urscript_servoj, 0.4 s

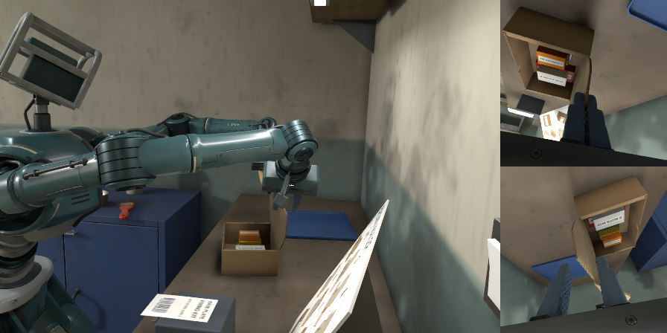R joints 111 32 -110 50 -32 82 -68, 605 -171 1098, 2 66 -75, -99 10 6, 30. L joints 106 28 -108 51 -34 78 -71, 611 137 1059, 0 -64 -77, 100 3 -2, 2. Torso joints 359. Base. Camera 461 -1090 1352, 7 98 -18, 100 -7 3
servoj([1.9286, 0.5498, -1.9115, 0.8768, -0.5622, 1.4282, -1.1786]) # right
rq_move(185) # right
servoj([1.8549, 0.4881, -1.8916, 0.8826, -0.6008, 1.3598, -1.2456]) # left
rq_move(250) # left
set_torso([0.359])
set_base([0.000, 0.000, 0.0000])

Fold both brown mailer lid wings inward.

servoj([1.8797, 0.5226, -1.9133, 0.9463, -0.6027, 1.3103, -1.1812]) # right
rq_move(255) # right
servoj([1.8555, 0.4889, -1.8914, 0.8827, -0.5997, 1.3618, -1.2446]) # left
rq_move(255) # left
set_base([0.000, 0.000, -0.0002])
